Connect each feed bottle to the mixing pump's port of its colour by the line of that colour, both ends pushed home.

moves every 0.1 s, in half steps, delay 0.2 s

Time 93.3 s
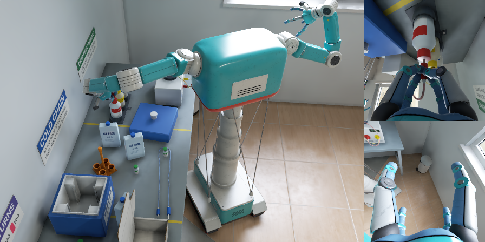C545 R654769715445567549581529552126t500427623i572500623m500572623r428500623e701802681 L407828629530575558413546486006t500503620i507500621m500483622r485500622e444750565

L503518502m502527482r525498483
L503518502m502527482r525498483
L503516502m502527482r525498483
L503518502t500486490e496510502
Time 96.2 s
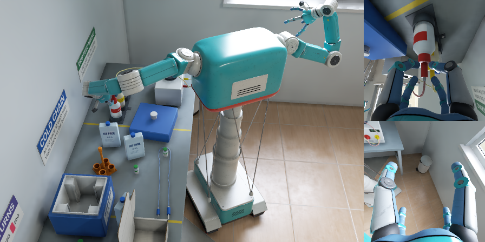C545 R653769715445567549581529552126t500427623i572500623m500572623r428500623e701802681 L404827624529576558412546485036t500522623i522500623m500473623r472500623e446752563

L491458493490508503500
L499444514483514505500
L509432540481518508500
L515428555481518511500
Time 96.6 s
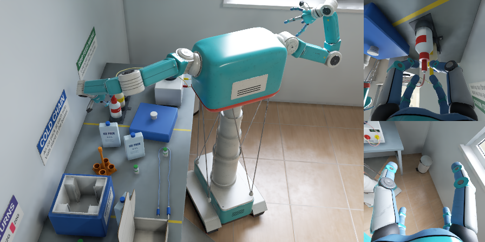C545 R653769715445567549581528552126t500427623i572500623m500572623r428500623e701802681 L402820621531579554411544486033t500523623i523500623m500476623r476500623e446749563

L515424561483516512500
L512422558485516516500
L504424544488512518500
L494426526491510521500
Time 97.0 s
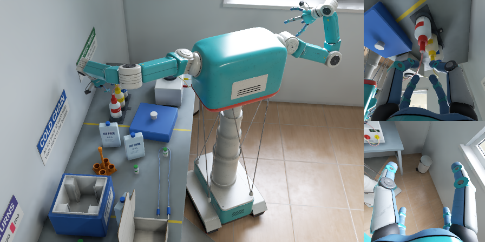C545 R653769715445567549581528552126t500427623i572500623m500572623r428500623e701802681 L404805631529587539407535492033t500523623i523500623m500476623r476500623e444744566

L490440510495506519500
L487454500499504514500
L489472494500502510500
L492484494
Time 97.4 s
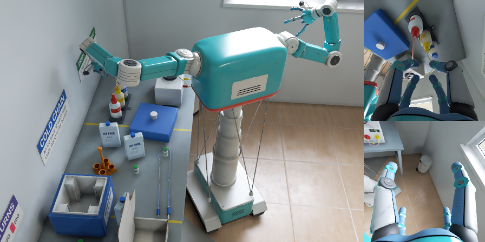C545 R653769715445567549581528552126t500427623i572500623m500572623r428500623e701802681 L403792636518593532402520496033t500523623i523500623m500476623r476500623e444742567

hold
L498496499
hold
hold
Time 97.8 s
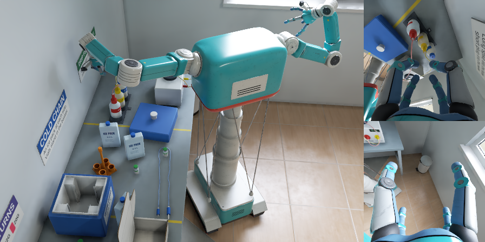C545 R653769715445567549581528552126t500427623i572500623m500572623r428500623e701802681 L401789635516594532402517497033t500523623i523500623m500476623r476500623e445742567

B499500500
B492500503
B478500508
B463500514
B452499519
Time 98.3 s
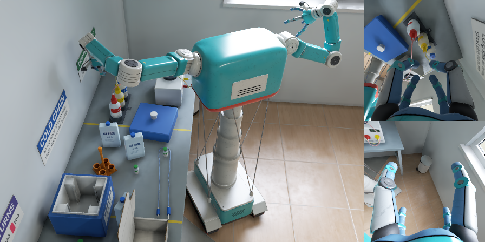C545 R654769714445567549581529552126t500427623i572500623m500572623r428500623e702802678 L402789634516594531402518497033t500523623i523500623m500476623r476500623e447742562

B445499523
B444500523
R498498503 B448500522
B457499520
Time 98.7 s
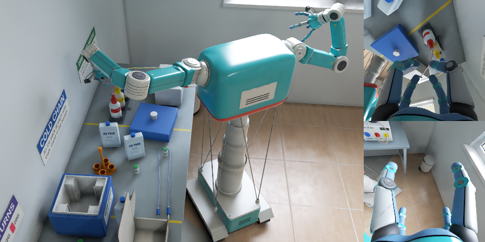C545 R659769697443567547578528555126t500427623i572500623m500572623r428500623e709802664 L411789605514593533402517493033t500523623i523500623m500476623r476500623e459742536

B470499516
B485499509
B495498510
B496498522
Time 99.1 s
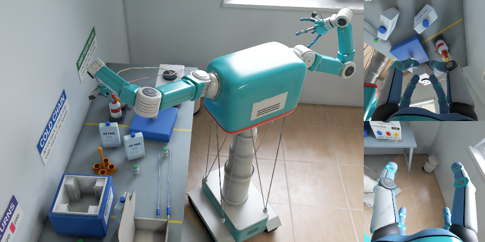C545 R662769686440567544576528559126t500427623i572500623m500572623r428500623e712802657 L418788582512593534402517488033t500523623i523500623m500476623r477500623e467742519

L500498500 B494498539
B492498552
R502498497 L502498494 B491500561
R495498503 B491500567
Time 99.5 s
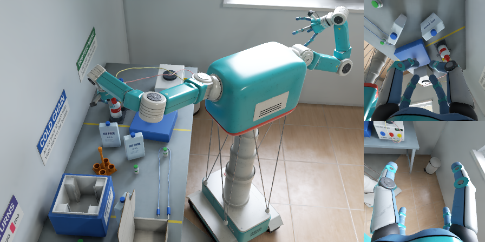C545 R656769691437567539571528565126t500427623i572500623m500572623r428500623e707802667 L421789568510594534404517480033t500523623i523500623m500476623r477500623e477742506

R496498502 L498500499 B491499564
B493500557
L502496501 B495501543
B497501526
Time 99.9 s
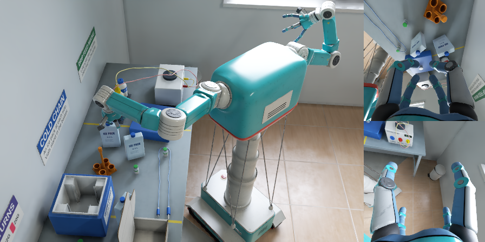C545 R640769699431567527558529576126t500427623i572500623m500572623r428500623e695802685 L431789536504594535409517464033t500523623i523500623m500476623r477500623e497742486

R500498500 L496498505
L502496504
hold
hold
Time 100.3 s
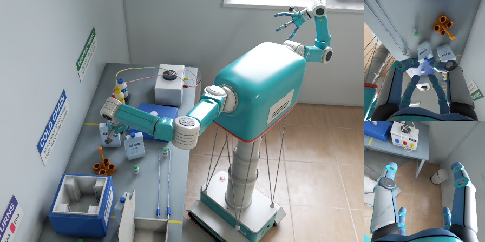C545 R634769701430567523553529580126t500427623i572500623m500572623r428500623e691802689 L435789527502594535411517458033t500523623i523500623m500476623r477500623e502742481

hold
hold
hold
hold
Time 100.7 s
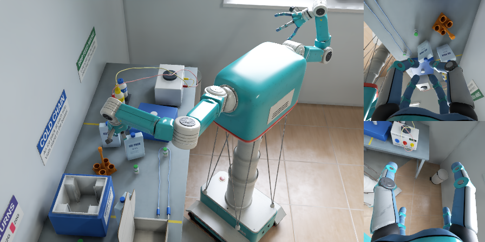C545 R634769701430567523553529580126t500427623i572500623m500572623r428500623e691802689 L435789527502594535411517458033t500523623i523500623m500476623r477500623e502742481

L502512501493500499500
L506530505484498500500
L515556504478496503500
L522576497472494503500
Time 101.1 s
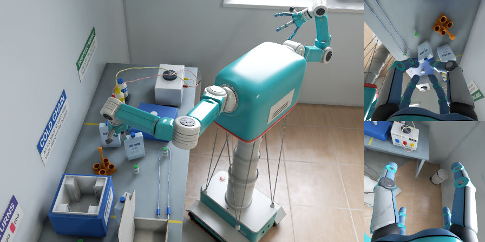C545 R634769701430567523553528580126t500427623i572500623m500572623r428500623e691802689 L436791527502595532411516457033t500523623i523500623m500476623r477500623e502741482

L534588489466492504500
L543590481465490503500
L551588471463488501500
L554582464463486501500e500492503
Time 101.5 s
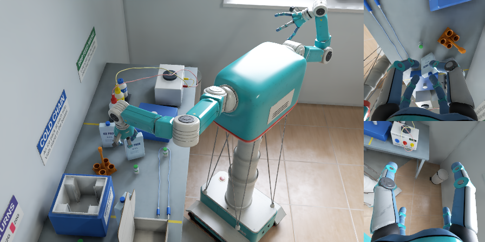C545 R634769701430567523553528580126t500427623i572500623m500572623r428500623e691802689 L441808525498599511413504451033t500523623i523500623m500476623r477500623e503739482

L556576458465486503500e498494503
L560570453463486504500e493492505
L564564449465486503500e484494510
L564562446463486501500e476498511
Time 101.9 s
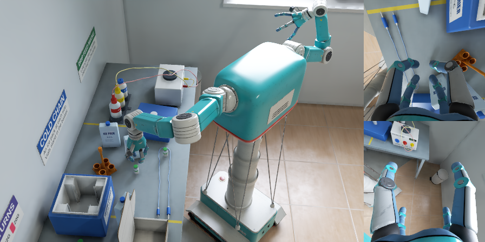C545 R634769701430567523553528580126t500427623i572500623m500572623r428500623e691802689 L453826516497599484419488443033t500523623i523500623m500476623r477500623e502737483

L566560440463484501500
L565556437463484501500
L567554436463486501500
L564554436466488501500
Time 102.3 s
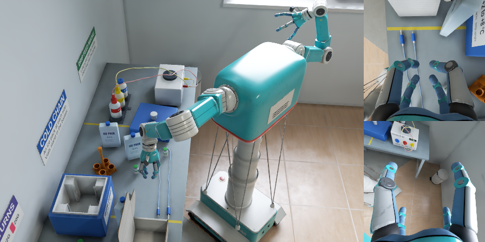C545 R634769701430567523553528580126t500427623i572500623m500572623r428500623e691802689 L467839504498591458425471440033t500523623i523500623m500476623r477500623e495738486

L560552438470488502500
L550546443479490501500
L539540454487496500500
L526534467
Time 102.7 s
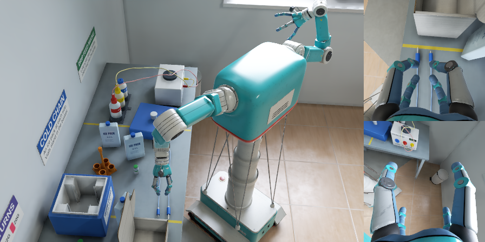C545 R634769701430567523553528580126t500427623i572500623m500572623r428500623e691802689 L480851490502579438431456442033t500523623i523500623m500476623r477500623e484744492

L513526480
L505516491
hold
L500500500
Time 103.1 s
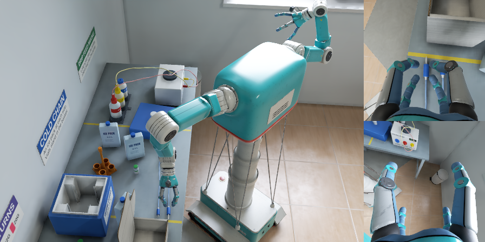C545 R634769701430567523553528580126t500427623i572500623m500572623r428500623e691802689 L484858484502576435431455444033t500523623i523500623m500476623r477500623e480749494

hold
hold
hold
hold
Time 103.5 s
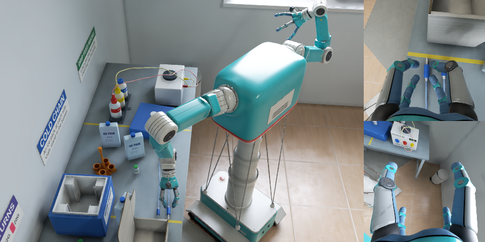C545 R634769701430567523553528580126t500427623i572500623m500572623r428500623e691802689 L484858483502576436431455444033t500523623i523500623m500476623r477500623e480749494

L499498502
hold
hold
hold
